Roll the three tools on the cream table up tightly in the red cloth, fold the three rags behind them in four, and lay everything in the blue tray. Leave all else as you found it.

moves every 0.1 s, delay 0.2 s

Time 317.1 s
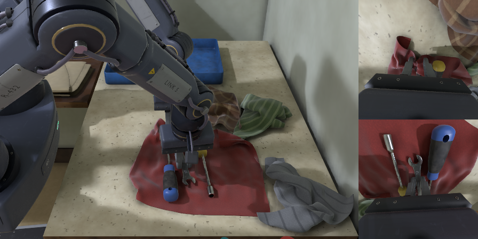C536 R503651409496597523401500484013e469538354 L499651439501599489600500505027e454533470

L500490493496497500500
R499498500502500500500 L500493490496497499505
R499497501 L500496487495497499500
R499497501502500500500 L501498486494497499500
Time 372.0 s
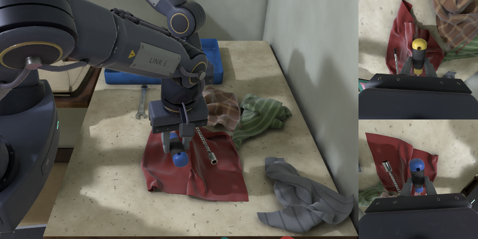C536 R499632402495598519403500476032e460534338 L507633433504599485597499523033e449528473

R477497507501503500500 L503501500
R471497510501503500500 L504501500500502500500
R466498511500503500500 L505502500
R465498512500503500500 L505503501
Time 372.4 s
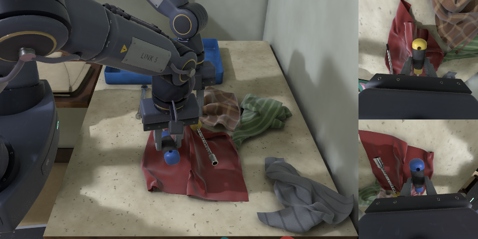C536 R492632404496598519402500479032e457530339 L508634433503599486597500522033e451529472

R465498512500503500500 L505503501499501500500
R466498514501503500500 L505503500499502500500
R469498516501503500500 L505503499500502500500
R472500521500504501500 L505504498
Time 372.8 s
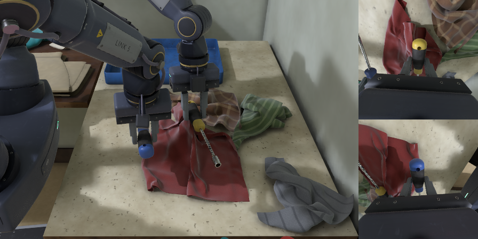C536 R478631409497598519401500483032e453525343 L511635433503599485598500520033e453532472

R476501526500504501500 L504505498500501500500
R479502529500503500500 L504506498
R481502531500503500500 L503506497499502500500
R482502532500503500500 L502506496
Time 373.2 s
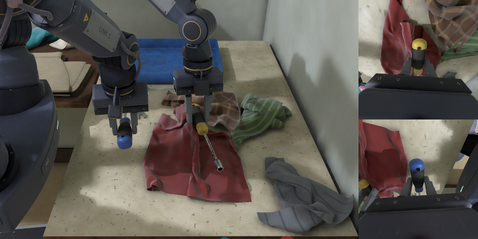C536 R467632418497598520401500489032e453522351 L513638433502599486598500518033e455534471

R482503534501503500500 L503506497500502500500
R482503534501503500500 L504506497
R483503532500503500500 L503506497500501500500
R484503533500503500500 L503506496499501500500
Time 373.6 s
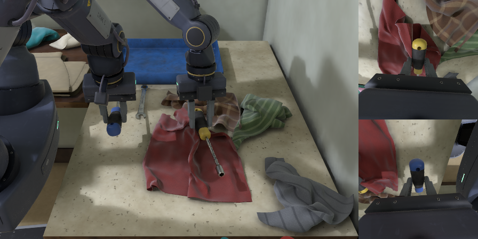C536 R460633432498598520400500493032e455522365 L515640431502599486599500516033e458537470

R485505532500503500500 L503506496499502500500
R487508531501503500500 L503507497
R490511530e503510531 L502507497500501500500
R492513529500502500500e504513531 L502506497500501500500
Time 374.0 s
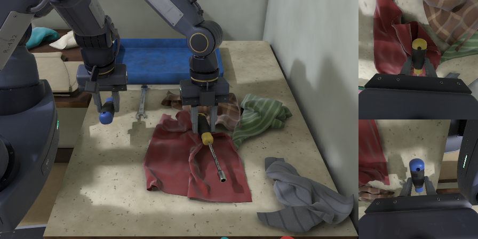C536 R454635445499598520400499497032e455524379 L516644430501599485599501514033e460540469

R494514528e503514530 L502506497500502500500
R495516526e502514530 L502507497
R496517522501501499500e501513527 L502507498
R497517516 L502506498
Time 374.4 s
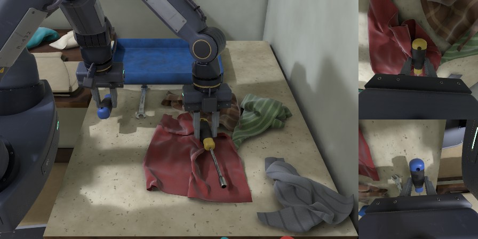C536 R452641457499598519400499500032e456529392 L517647429501599485599501512033e462543468

R497516511 L501504499
R499512506 L500502499500501500500
R499508503 L499501499
R499504500
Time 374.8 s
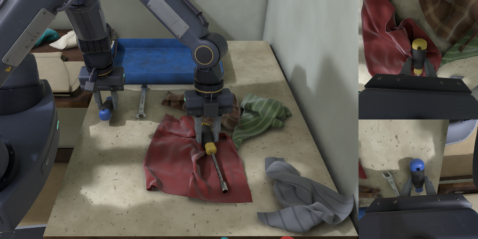C536 R451649464500598520400500501032e456534400 L518649429501599485599500512033e463544467

L499500499
hold
hold
hold
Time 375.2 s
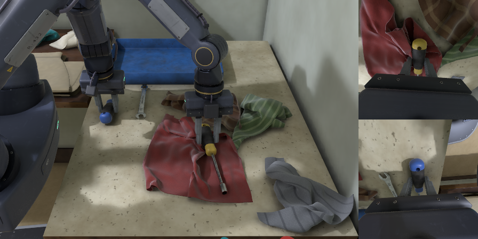C536 R451650464500598520400500500032e456534401 L519650428501599486599501511033e463545467

hold
L499498499
R499499499
hold
R500499499 L499499499
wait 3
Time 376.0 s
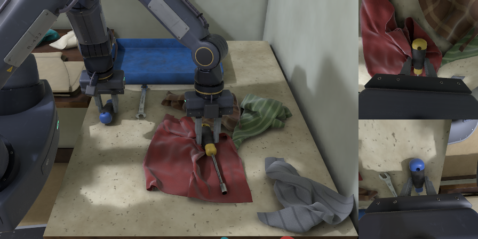C536 R451650464500598520400500500032e456534400 L518650428501599486599501511033e463544467

hold
R499501499500501500500
R499502499
R498502499
R499499500
hold
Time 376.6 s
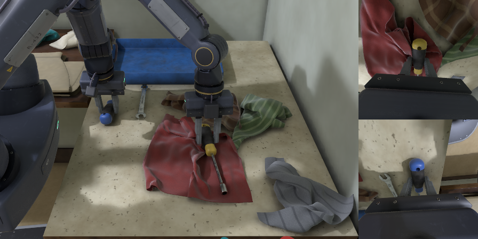C536 R451651464500598520400500501032e456534401 L518650428501599486599501511033e463544467

hold
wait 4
R499499499500500500515 L499499500500500500515
R499499499500500500512
hold
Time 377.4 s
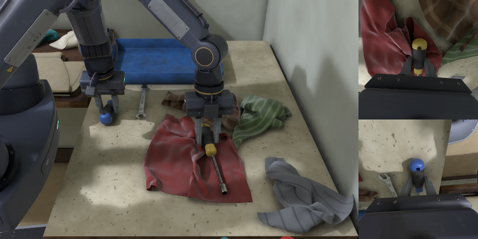C536 R451651464500598520400500501032e456534401 L518650428501599486599500511033e463544467

L499499499
R499500500
hold
hold
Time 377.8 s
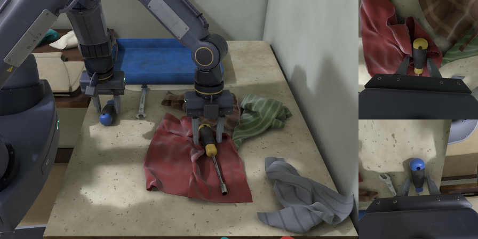C536 R451651464500598520400500501044e456534401 L518650428501599486599501511048e463544467

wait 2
R499497499 L499498500
R499494499 L499497500
R499490499 L499494499
R500486499 L499492499
R500482497 L499490500
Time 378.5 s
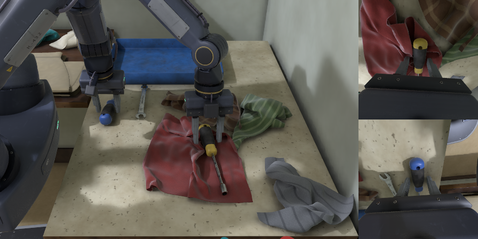C536 R451649464500598520400500501044e456533399 L518649428501599486599501511048e463544467

R500480495 L499490502
R501479490 L499490503
R502479485 L499492505
R503479481 L498493507
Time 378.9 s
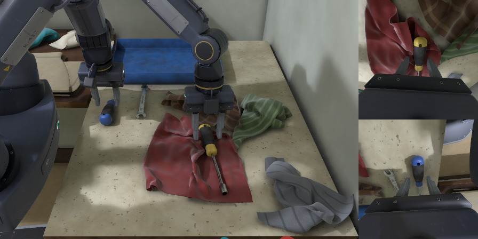C536 R451642462500598520400500501044e455529394 L518645429501599485599500511048e461542468

R503480479500499500500 L498493507
R503482480 L498493507500500499500
R503485482 L499495506
R502489487 L499496505
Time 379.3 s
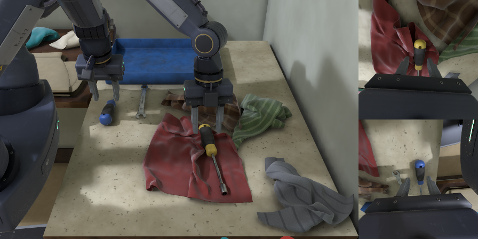C536 R452634455500598520400500501044e454524383 L518643431501599485599500511048e460540470

R501493492 L499497503
R500497496
hold
R499499500
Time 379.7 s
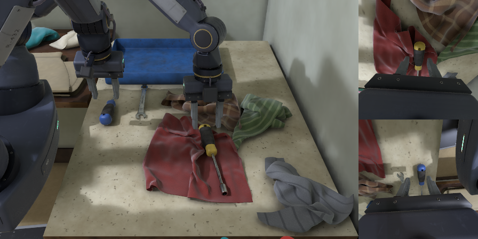C536 R453630450500598520400500500044e453522378 L518641433502599485599500511048e459539471

hold
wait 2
R500499496500500500493 L499499498500499500493
R501498492 L500499496
R502496485499500500500 L501499491501499500500
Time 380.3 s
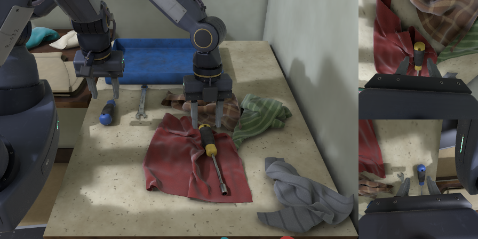C536 R453630449500598520400500500044e453522377 L518641433502599485599500511048e459539471

R503494478498500500504 L501499487503499500504
R504493471498500500493 L501498484503499500493
R505492468 L502498483503499500500
R505492466498500500500 L502498482503498501500
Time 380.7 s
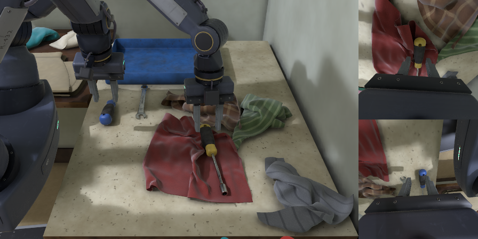C536 R455628441500598518400500500037e452520370 L519641428502599488599500513041e460540467

R505493467 L503498482504498501500
R505493467498500500494 L502499483503499500493
R506493466498500500500 L502499484503499500500
R507494465497500500500 L501500486503499500500
